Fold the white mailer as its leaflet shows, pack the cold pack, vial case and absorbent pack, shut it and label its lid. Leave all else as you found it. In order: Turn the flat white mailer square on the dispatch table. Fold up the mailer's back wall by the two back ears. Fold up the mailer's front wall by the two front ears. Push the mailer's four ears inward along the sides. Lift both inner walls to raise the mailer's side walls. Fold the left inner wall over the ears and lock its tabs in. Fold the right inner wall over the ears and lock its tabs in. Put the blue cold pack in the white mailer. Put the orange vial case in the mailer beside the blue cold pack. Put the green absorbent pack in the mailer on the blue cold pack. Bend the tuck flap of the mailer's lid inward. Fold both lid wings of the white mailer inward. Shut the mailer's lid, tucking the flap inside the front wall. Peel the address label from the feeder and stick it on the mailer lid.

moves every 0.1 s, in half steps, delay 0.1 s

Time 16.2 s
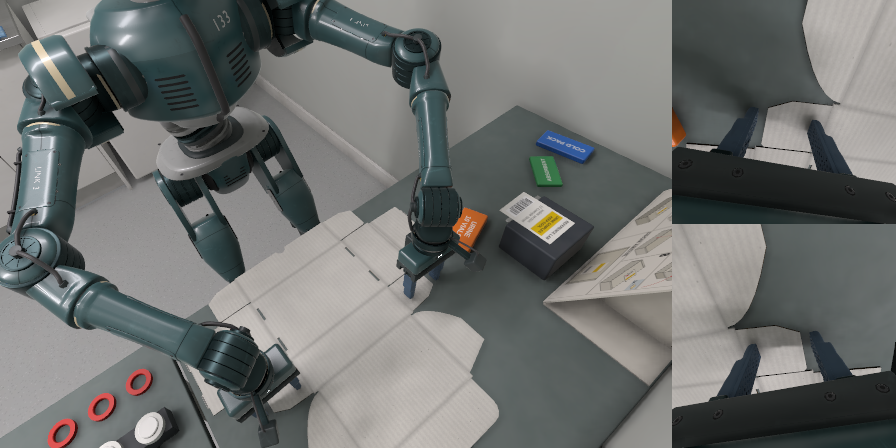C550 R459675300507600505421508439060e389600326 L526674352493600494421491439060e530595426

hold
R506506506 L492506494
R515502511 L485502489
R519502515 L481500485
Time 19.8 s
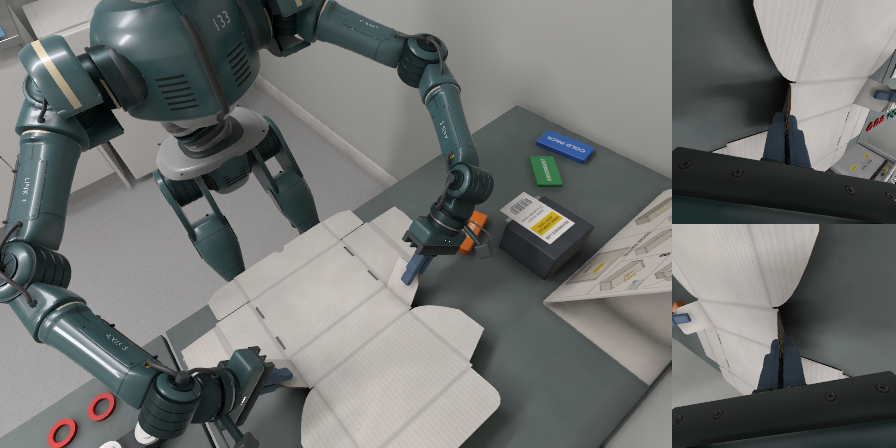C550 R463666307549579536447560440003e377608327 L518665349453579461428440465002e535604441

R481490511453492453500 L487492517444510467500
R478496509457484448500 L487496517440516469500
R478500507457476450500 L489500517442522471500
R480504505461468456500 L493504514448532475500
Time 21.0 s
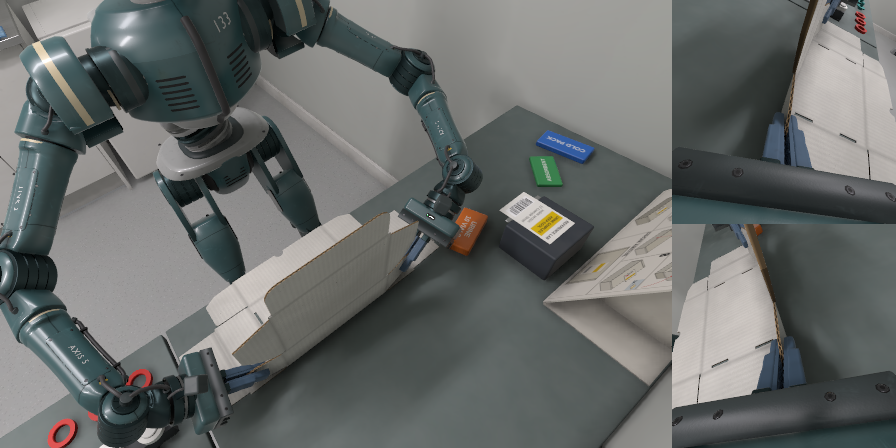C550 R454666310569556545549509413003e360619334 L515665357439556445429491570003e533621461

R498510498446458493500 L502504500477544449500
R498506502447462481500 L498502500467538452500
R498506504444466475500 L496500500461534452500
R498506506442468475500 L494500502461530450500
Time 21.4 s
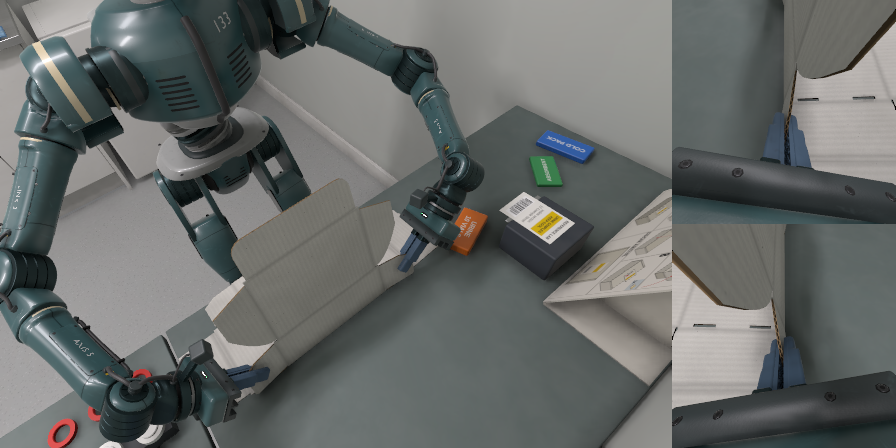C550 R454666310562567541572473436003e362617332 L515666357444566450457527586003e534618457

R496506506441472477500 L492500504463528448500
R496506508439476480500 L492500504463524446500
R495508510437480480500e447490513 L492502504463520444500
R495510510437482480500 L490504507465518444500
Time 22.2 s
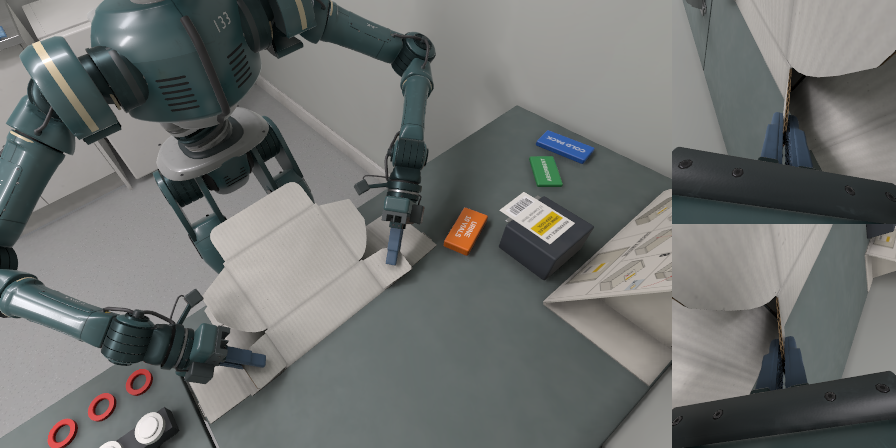C550 R452666314577564501563423510006e342615339 L511666360479564426526577559006e535618473

R502512506492500496500 L496506498494500492500
R506512500525504509500 L504508492513496521500
R510508493547508515500 L511504485524492541500
R510502491559510519500 L513500485531490552500
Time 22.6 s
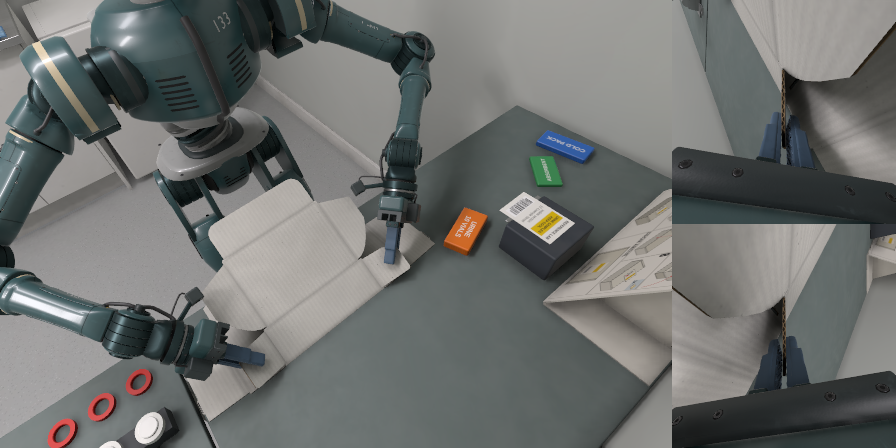C550 R452666314576565502565425508007e341615339 L511666360478565428524575561007e535618474

R507502490563512520500 L513500489535488556500
R503502488563514520500 L516500493535484556500
R501504490563520522500 L514502495537480556500
R501504490564524524500 L514504495537478554500
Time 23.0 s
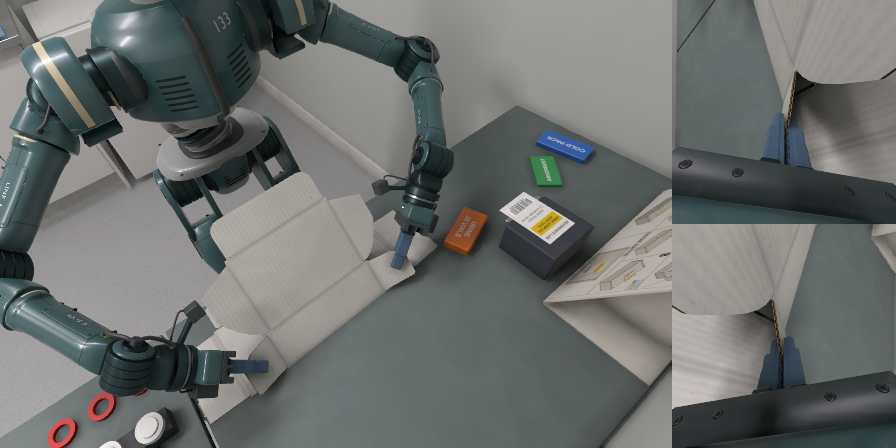C550 R453666311567570525574440468003e351616335 L513666358458570441487559579003e536617466

R500506492562528524500 L512504497537472550500
R500506494558532525500 L510504499537468548500
R498506496556536527500 L508504500539462546500
R498506500552540527500 L504504502538458542500
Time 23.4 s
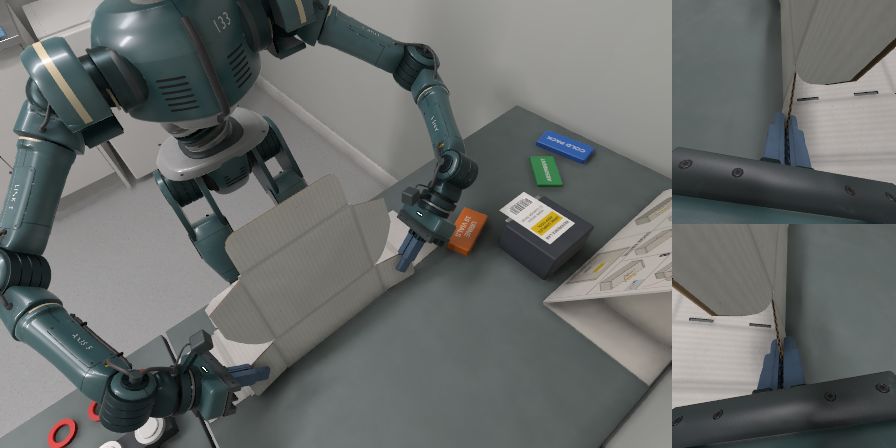C550 R454666310562568539570475433003e360616332 L515666357445567450453525585002e535617459

R498504504543548524500 L500502502534452534500
R496504508533554522500 L496502504530446526500
R497504514523560521500 L490500505523440517500
R497504516515564519500 L486498507521438509500
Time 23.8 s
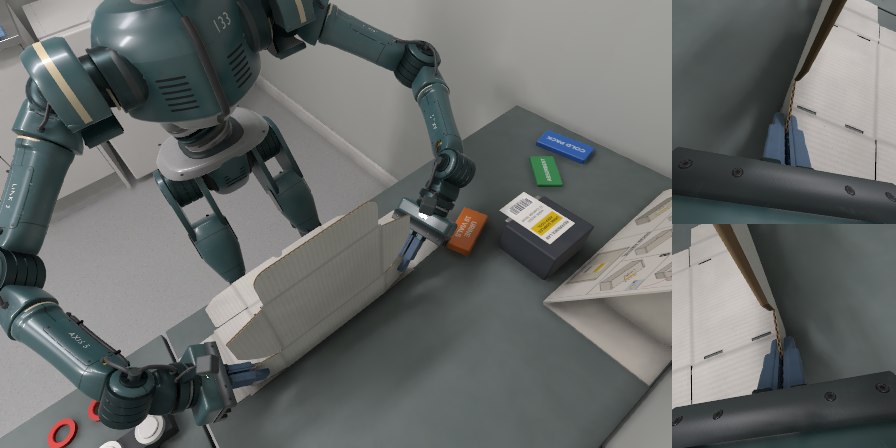C550 R454666310565568534542505409002e358616332 L514666357450567446423494563002e535616460

R499504518511562519500 L484498505518440507500
R499504516509560518500 L484498505518444505500
R499506518507556518500 L484498501516446503500
R503506518505554518500 L484498499516446501500
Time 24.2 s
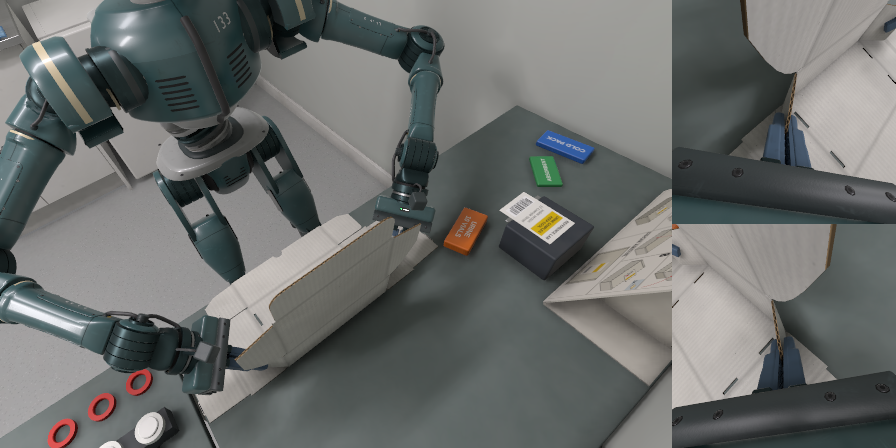C550 R454665314567574508497514401002e348611333 L511665359474574438404485523002e538612466

R505506518503556520500e508520506 L484498495516444497500
R507508520501560520500e524538507 L482500493518440497500
R507508522499564522500e544542503 L481500491520436495500
R509508522497566522500 L481500489520434493500
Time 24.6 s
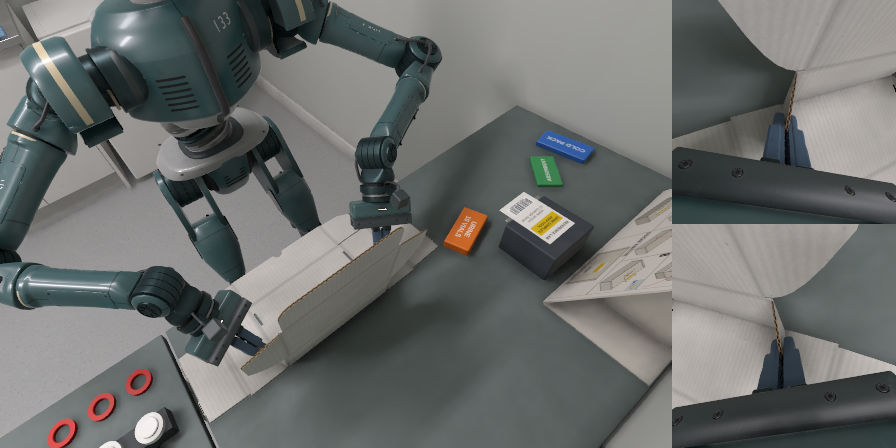C550 R455664317556581481455511411003e349613334 L507664358504581441403489478002e536615461

R511508519497564520500 L483500489518438493500
R509508514499544514500 L490502493512458495500
R502510506 L498504496508484500500
R494512496508480500500 L510506501500520508500
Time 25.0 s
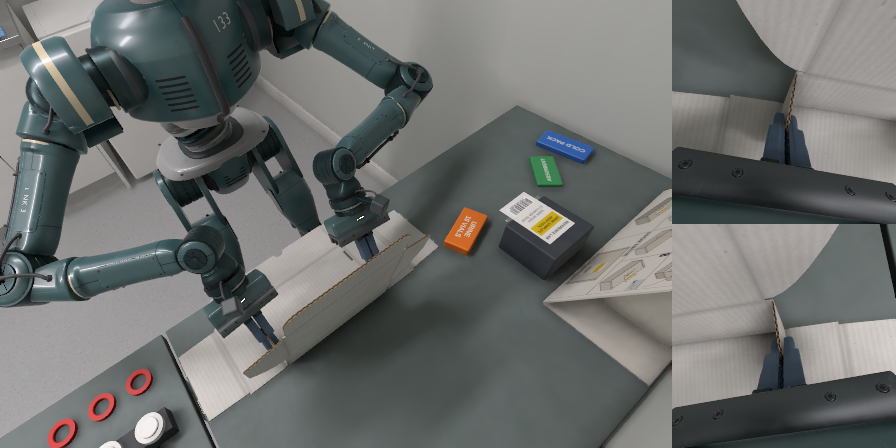C550 R457663320537585461425502434003e362621334 L504663356528585455417498444002e529620445

R487512489514452491500 L518506507493548514500
R485512489513448489500 L519506509491552515500
R487512491510460493514 L514504507493540510514
R492510496506478498500 L508504506496522506500
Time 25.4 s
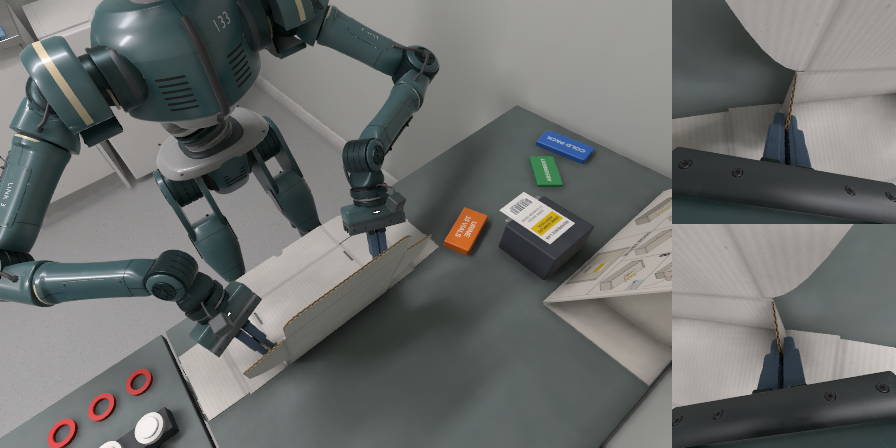C550 R455664318552583481449512415002e353616334 L507664358506583445405488472004e534617455

hold
L500498500
R498496500502500500518 L500494502500500500518
R482474501502496498500 L503474518500506502500
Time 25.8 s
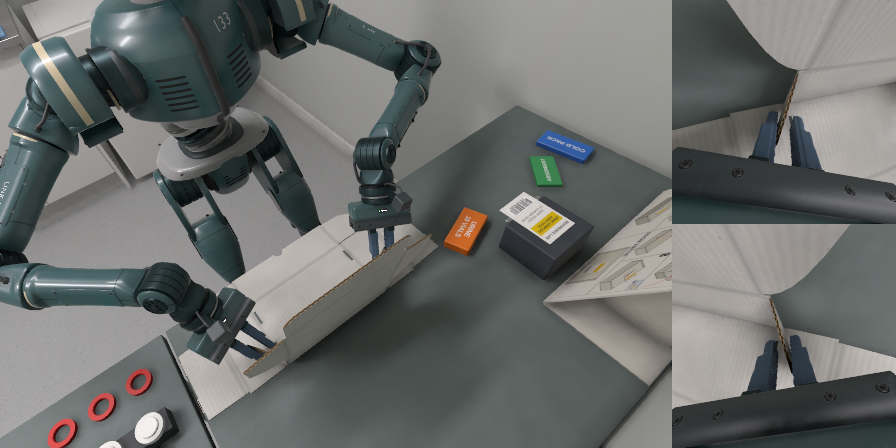C550 R455665318553583485455513412021e351614334 L507664358501583444403486478021e535616459

R462448502502490498535 L508450538498512502535
R448434507500478500500 L507436554500522500500
R445436515500462502500 L499438558502536498500
R451462525494440508500 L489462553508560492500
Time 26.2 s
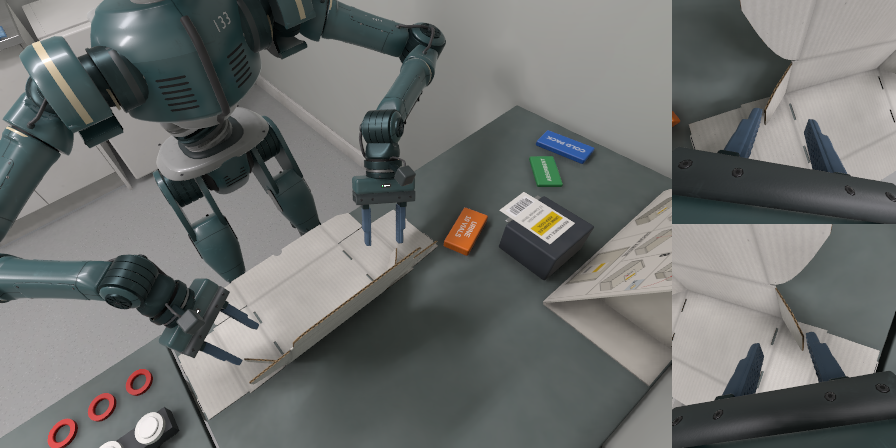C550 R446654319555583492466514407056e343607334 L509653367493583444401486491056e539610466

R462488532489420515500 L479490545513580485500
R468504536487410519500 L474506540515588481500
R468506538487408519500 L472508540515590481500
R466508538487410519500 L472508542515590479500
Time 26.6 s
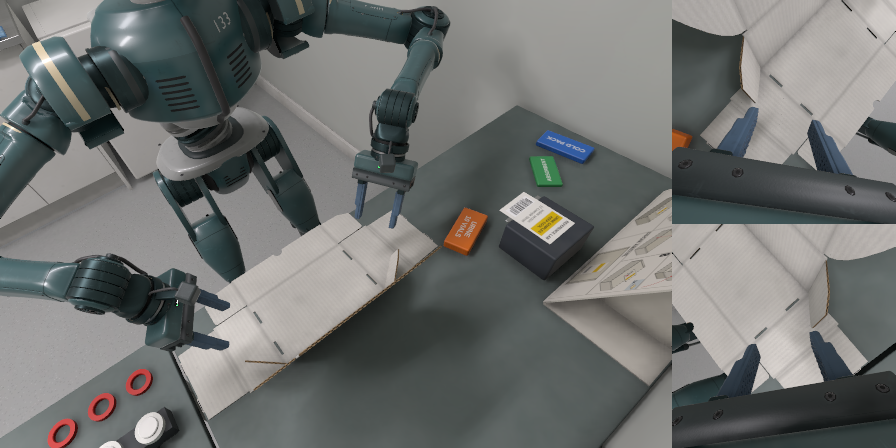C550 R438651325543589515522506403060e340602334 L504650377474589462411494546060e541603470

R466510536485410519500 L474510542515590479500
R468512532483410515500 L476512539511590479500
R468514532483410511500 L476516537505590480500
R472516532480410503500 L476516535497590478500
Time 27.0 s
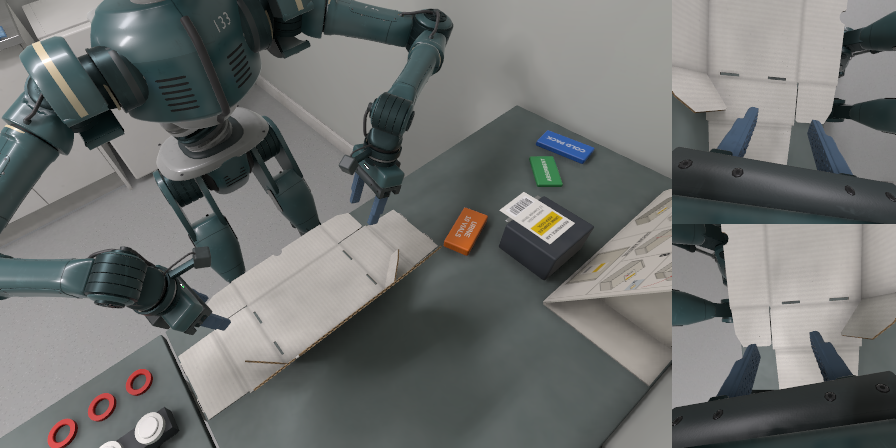C550 R431653333518595524577502437060e346603331 L499652385471595489458498591060e541601463

R476518529478410493500 L476518531489590479500
R478522529479412491500 L476520527485588481500
R480524531479412491500 L474522528485588481500
R482524531479410491500 L473524526487590481500e502496492
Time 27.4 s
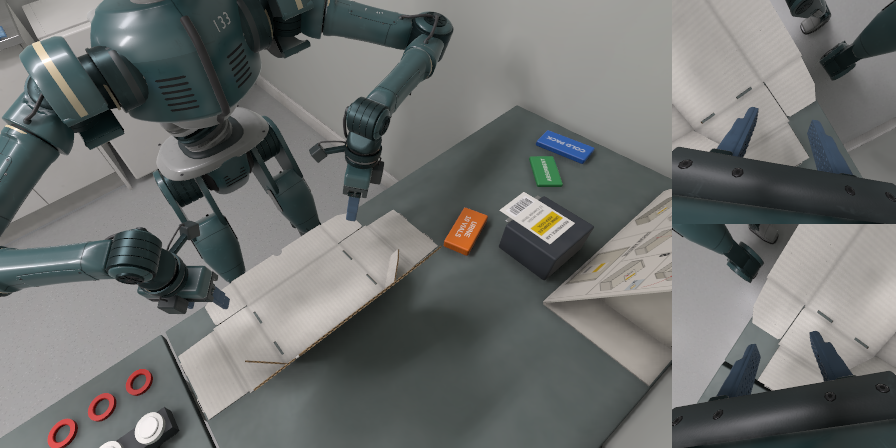C550 R425657340507598517600493498060e346603331 L494657392481598497524508597060e541602460

R482522529479414491500 L475524523487586481500
R485520523484430493500 L479518519489570485500
R489514519488448495500 L485514515491552488500
R494508508494470496500 L492508508496528494500
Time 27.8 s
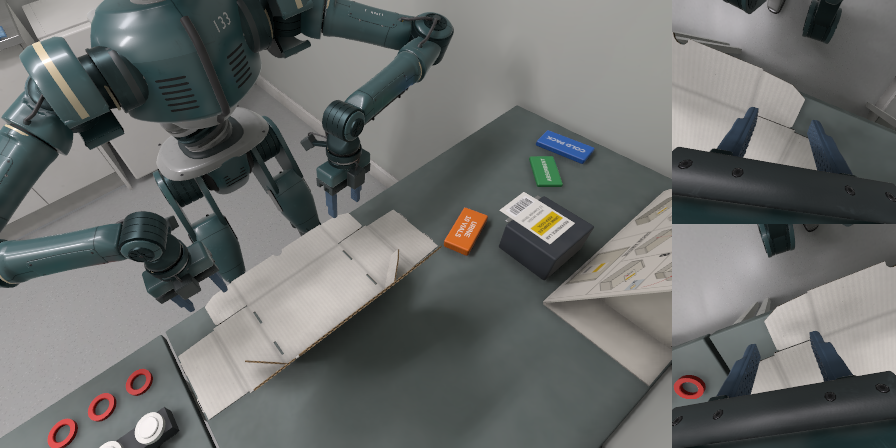C550 R422662345506600507584491554060e344604332 L489661397492600495574509567060e541602458

L498502502498510498500
hold
L500500500
R500504502 L500504500
R500528502 L500528502
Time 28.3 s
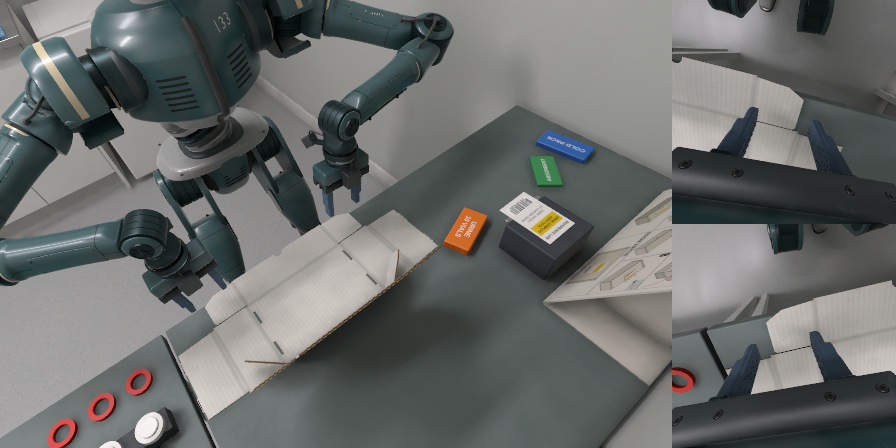C550 R421662346507600506579491561060e343604333 L488661398493600494579509560060e541602458

R498554502 L502554502
R498556502 L502556502
R498544500498502500500 L502544502
R498532500 L500530500
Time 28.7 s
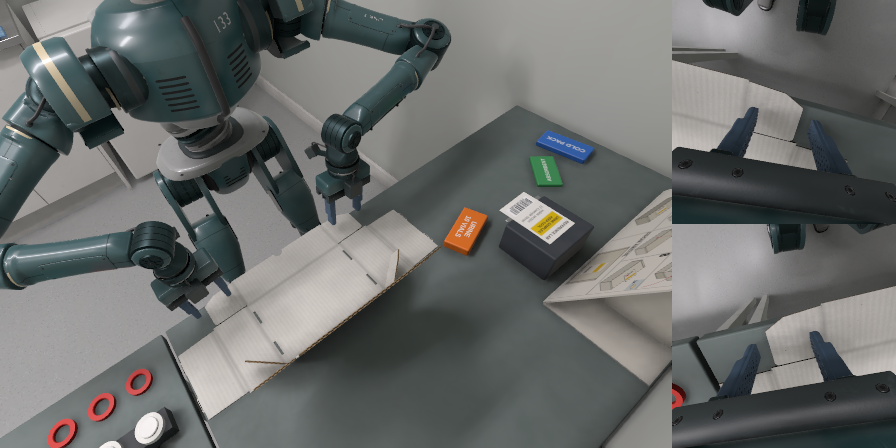C550 R421671347507600506579491561060e343607334 L488670398493600494579509561060e540606459

R498524502 L500522500
R500518500 L500514500
hold
R500516502504500500500
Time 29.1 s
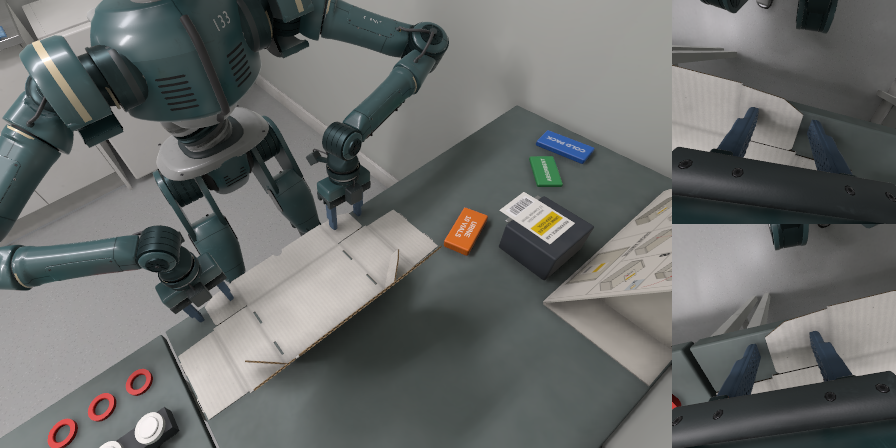C550 R421674347506600504579493561060e344608334 L488674398493600494579509560060e539607459

hold
hold
R506510506 L494506494
R513504511 L485502489
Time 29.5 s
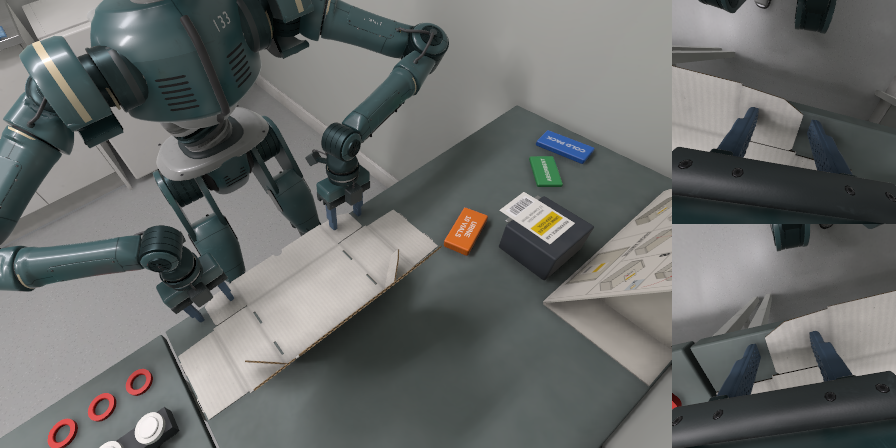C550 R421674347505600504579494561060e345609334 L488674398494600495579508561060e539607458

R519502515 L481500487
R519502517 L483500487
R513502511 L490500493
R508500508 L494500494
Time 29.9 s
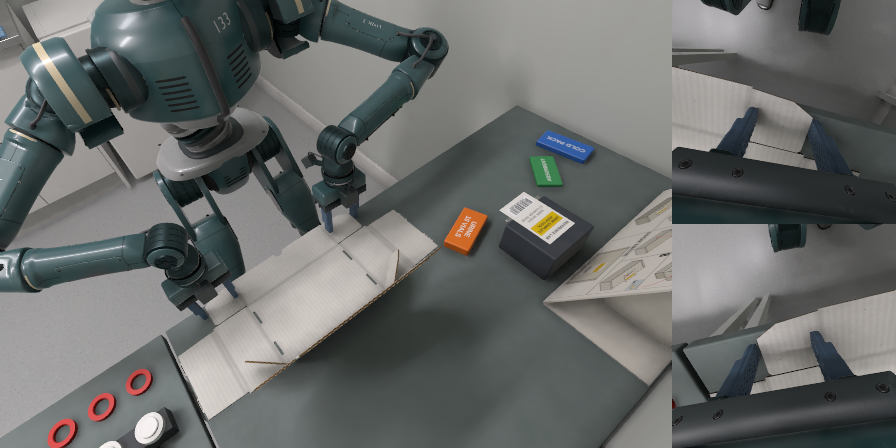C550 R423674348505600504580494560061e347610334 L486674396494600495579508561060e538608455

R509494510 L494492494
R509484510 L494482494
R511472509504498494500 L492472494496502504500
R513464511506498492500 L487464491494502506500
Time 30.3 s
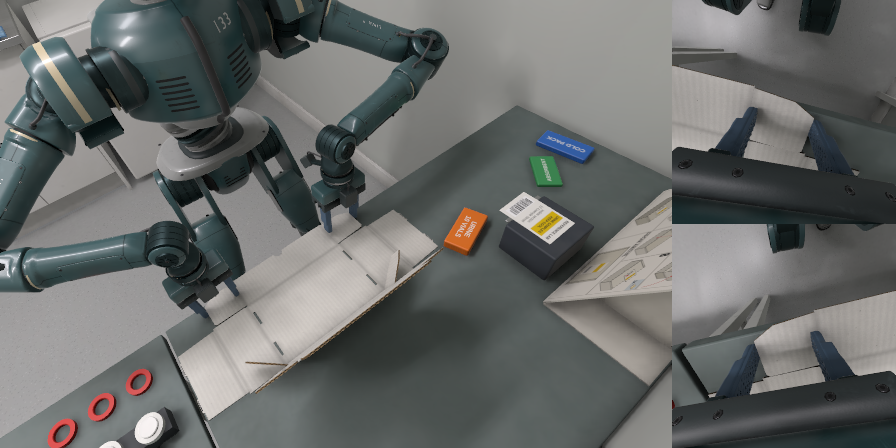C550 R423673349505600504580494560062e347610333 L486672396494600495579508561062e538608455

R517460513508500492500 L483460487494500508500
R519466515507500490500 L483466487493500510500
R506494506511498485500 L496492498489502513500
R490522493515498481500 L511520509487502517500
